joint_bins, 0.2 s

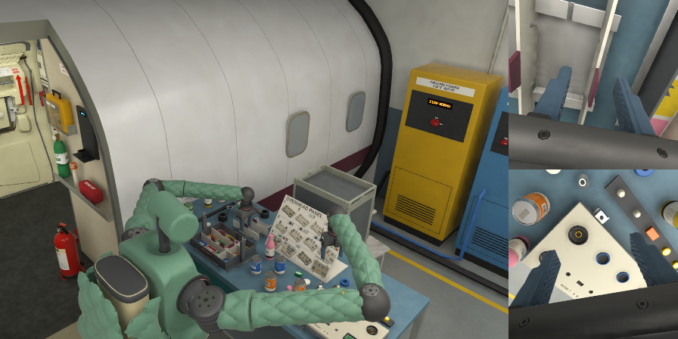R joints 112 55 -105 109 103 -89 -8, 737 -289 241, 0 0 -100, 87 -49 0, 76. L joints 84 54 -89 101 86 -87 -43, 794 325 55, 0 0 -100, -100 -1 0, 46. Torso joints 662. Base. Camera -604 -1103 1447, 63 62 -46, 71 -70 3

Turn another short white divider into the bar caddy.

128 128 128 128 128 128 128 176 128 128 128 128 128 128 128 14 128 128 128 128
